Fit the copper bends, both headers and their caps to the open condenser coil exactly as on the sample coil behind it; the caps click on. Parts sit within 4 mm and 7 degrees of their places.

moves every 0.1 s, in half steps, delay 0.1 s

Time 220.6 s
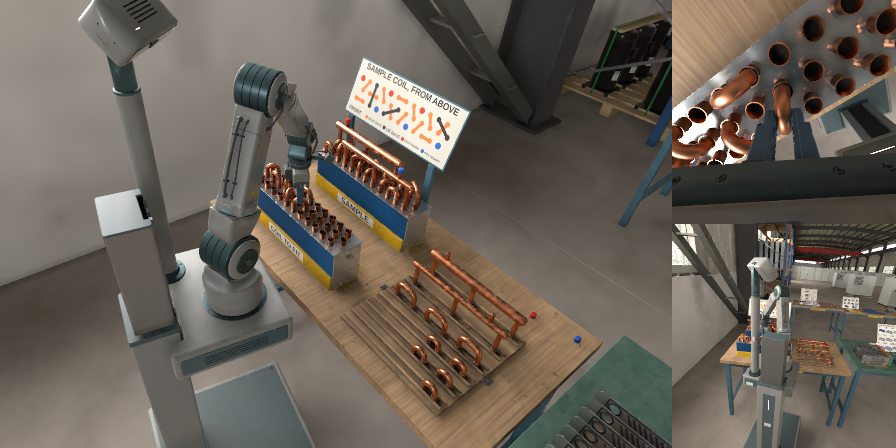C540 R484730552500600500514500401016e467612490

hold
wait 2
R500488500
R501474497
R507452491500502500500
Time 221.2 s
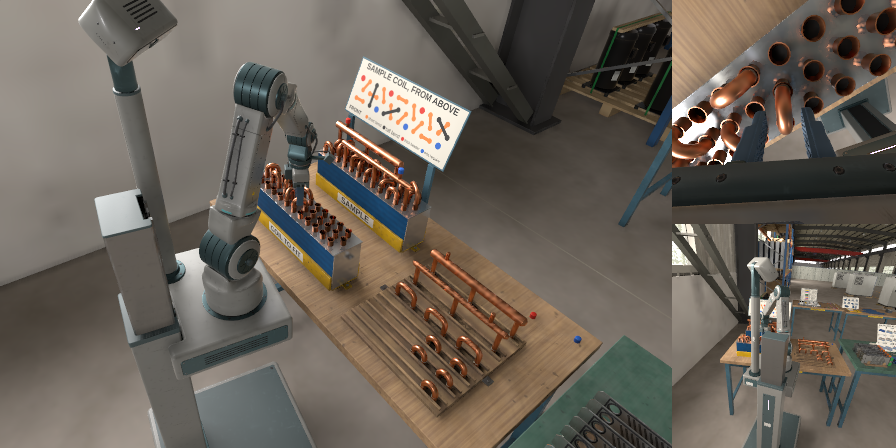C540 R484730552500600500514500401034e467612489

R515438480
R534452457500506500500
R553482431501512502500
R566508417501520502500
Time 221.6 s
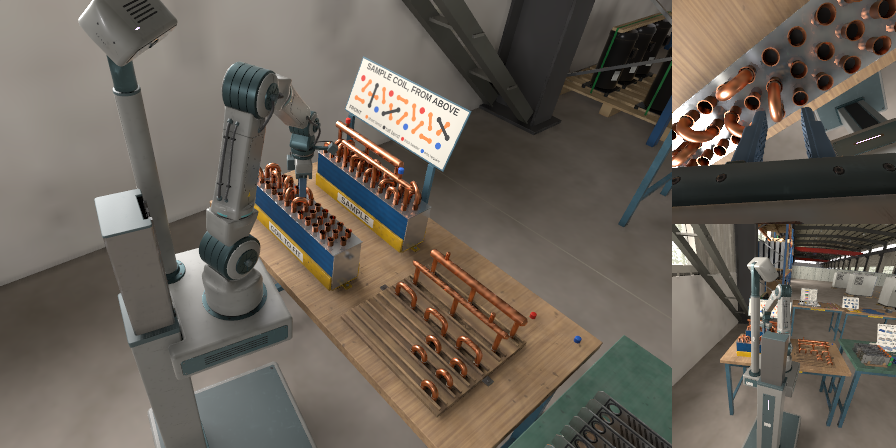C540 R488719548500600500513500401034e462609481

R571518413500524500500
R570520411499526498500
R570520409500526500500
R572520410500526500500
